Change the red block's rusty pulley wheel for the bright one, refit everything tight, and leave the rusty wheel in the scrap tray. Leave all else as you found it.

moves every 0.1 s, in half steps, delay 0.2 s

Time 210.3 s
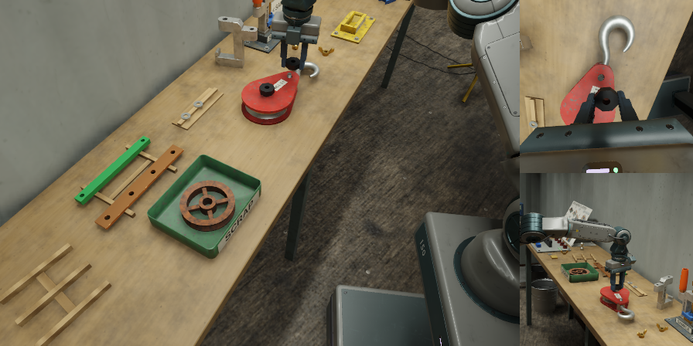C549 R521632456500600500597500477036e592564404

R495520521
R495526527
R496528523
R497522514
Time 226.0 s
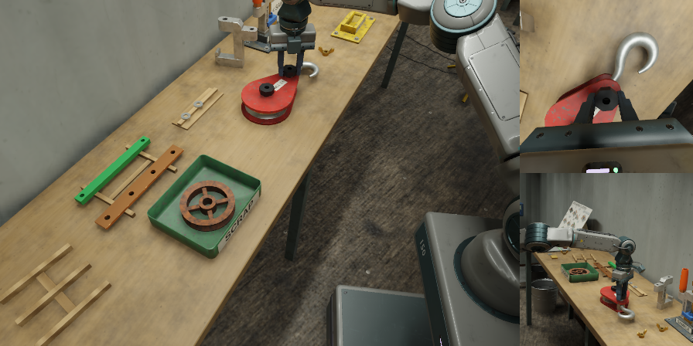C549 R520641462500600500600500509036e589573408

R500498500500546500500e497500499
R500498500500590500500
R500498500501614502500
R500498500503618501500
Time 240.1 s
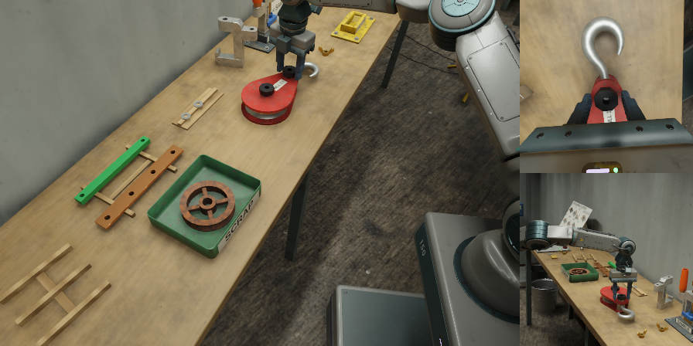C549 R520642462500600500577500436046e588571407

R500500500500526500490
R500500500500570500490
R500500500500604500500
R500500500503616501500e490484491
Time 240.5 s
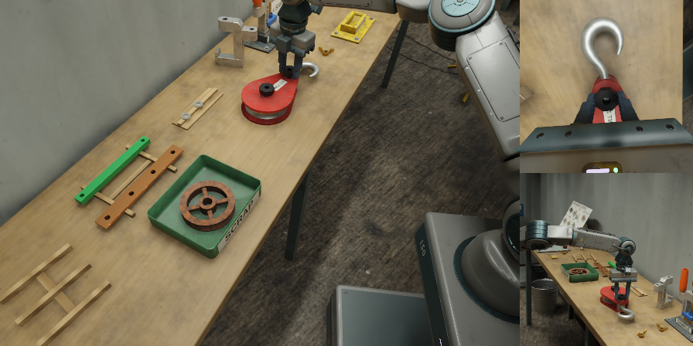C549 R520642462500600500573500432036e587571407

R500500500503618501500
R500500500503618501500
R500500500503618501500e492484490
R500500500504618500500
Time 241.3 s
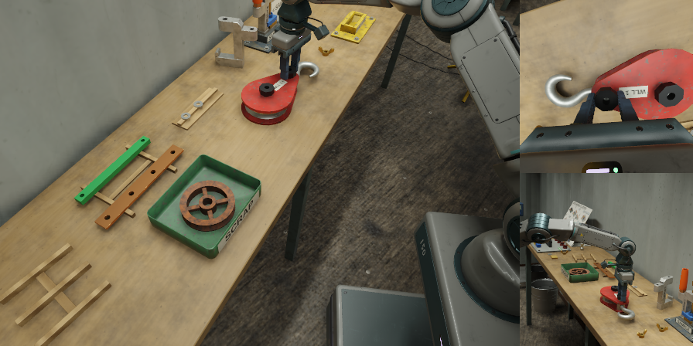C549 R520642462500600499430499429036e582565403

R499500498502620499500
R499500498503620501500e484486487
R499500498503618501500
R499500498503618501500
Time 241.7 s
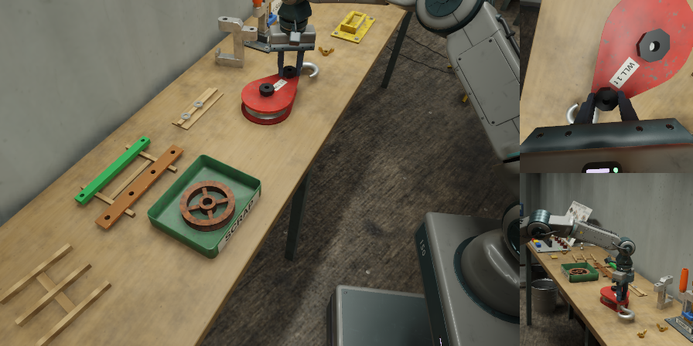C549 R520642462500600499400500504036e579563400

R499500498503618501500e481488488
R497500499503618501500
R497500499503596501500
R497500499504556499500
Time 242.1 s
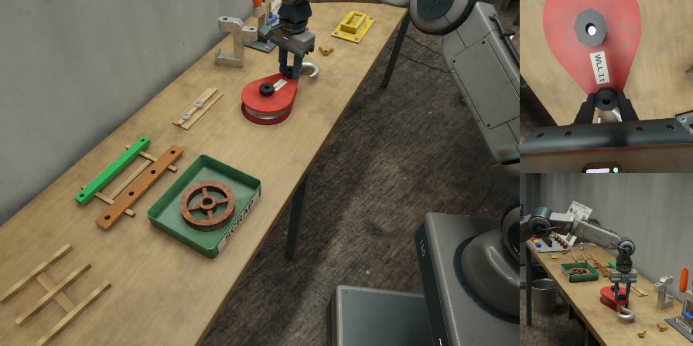C549 R520643462500600499436501577036e575561397

R497500499502524499500
hold
hold
R497500499501504502514
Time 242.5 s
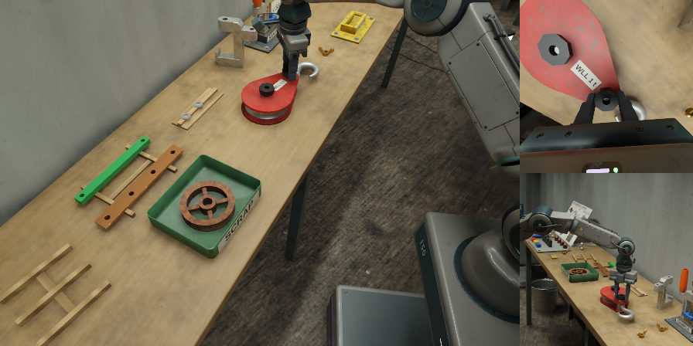C549 R520643462501600499475501597036e573560396

hold
hold
hold
hold
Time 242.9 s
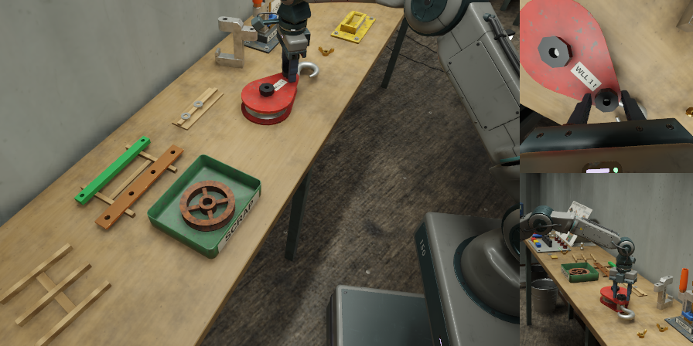C549 R520643462500600500477500597050e573560396

hold
R500492500
R502480499
R501458497504500500500
R503444497508500503520e519462482
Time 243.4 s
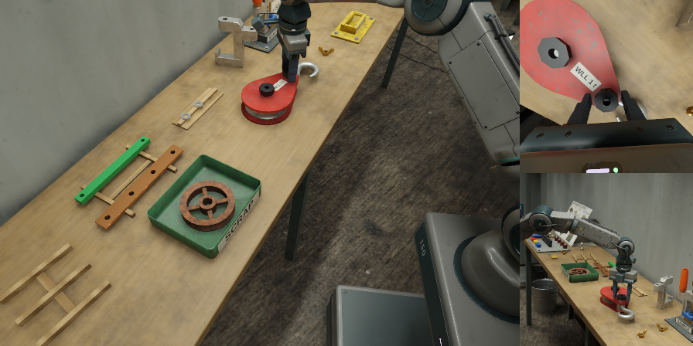C549 R520642462500600500477500597050e573560396

R505442492516500509500e534438470
R509452490523500515500
R510458486529500519500
R511464483531500520500
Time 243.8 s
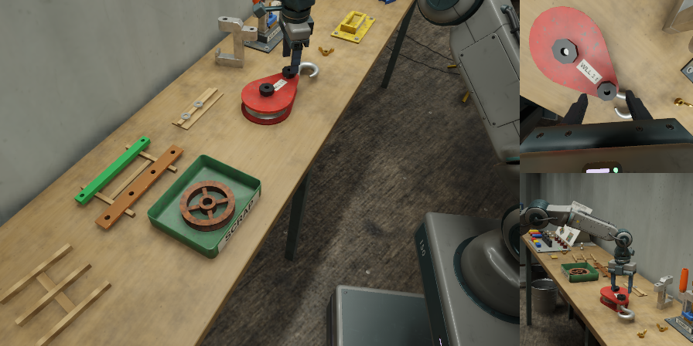C549 R521633461497600506478494597071e576552392

R511466483533500520500
R510466481533500520500
R510466481532500522500
R511466483532498522500
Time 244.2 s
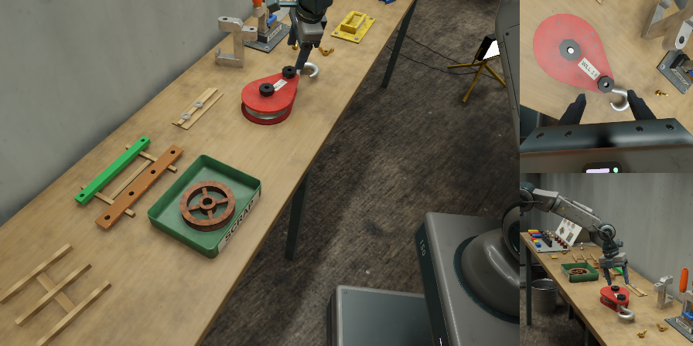C549 R523625458484595527480470593070e585536380

R511466485531500520500
R509466484531500518500
R507470485525500516500
R506476487520498514500
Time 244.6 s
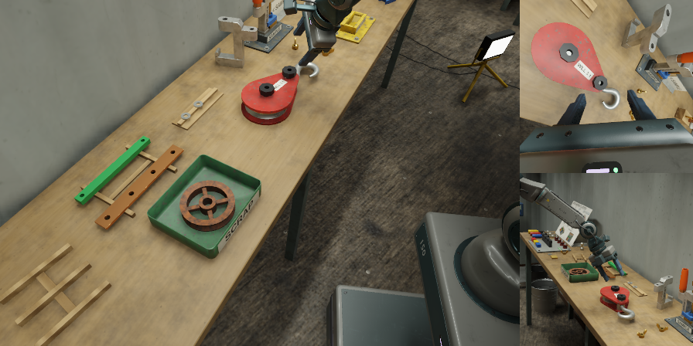C549 R525618455470583547486447584070e590525367

R503484492514500508500
R502490495508500503500
hold
hold
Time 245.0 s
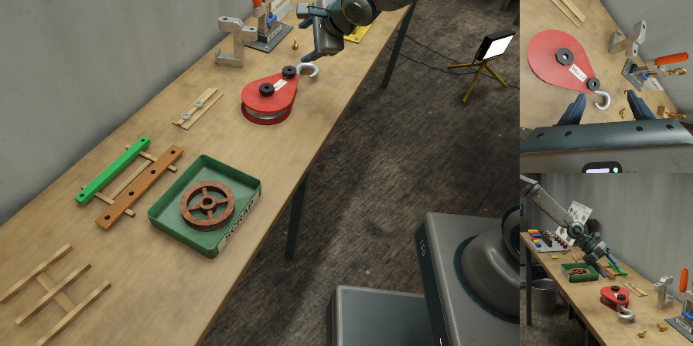C549 R527613452463572559492434575070e589521358

hold
hold
hold
hold
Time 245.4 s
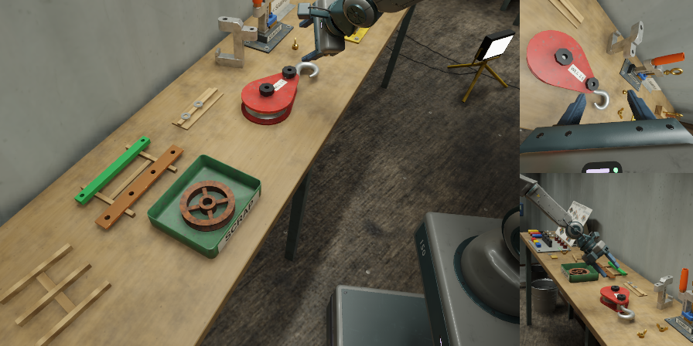C549 R527613452463571560492433574070e589521357

hold
hold
hold
hold
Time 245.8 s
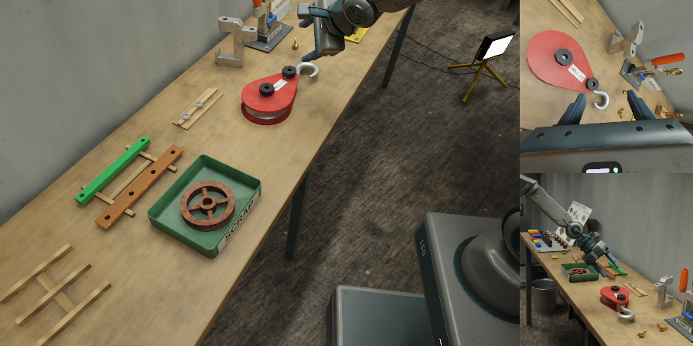C549 R527613452463571560492433574070e589521357

hold
hold
hold
hold
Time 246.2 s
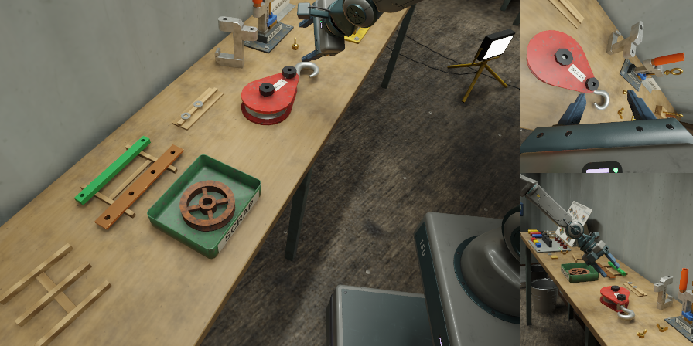C549 R527613452463571560492433574070e589521357

done
